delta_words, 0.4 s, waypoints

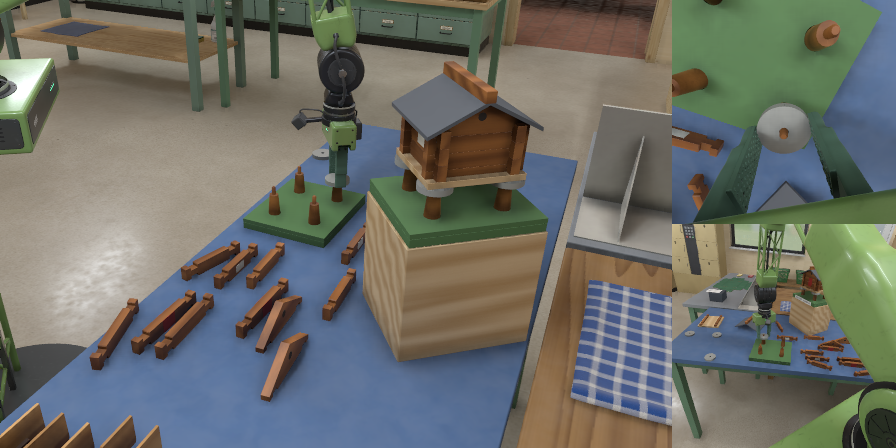R 15 607 1269, 0 100 0, -21 0 98, 49. Base. Camera 676, 1 49 87, 100 -2 0

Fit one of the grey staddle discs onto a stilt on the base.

R down 1 tipaway 0 open 12 B500500500
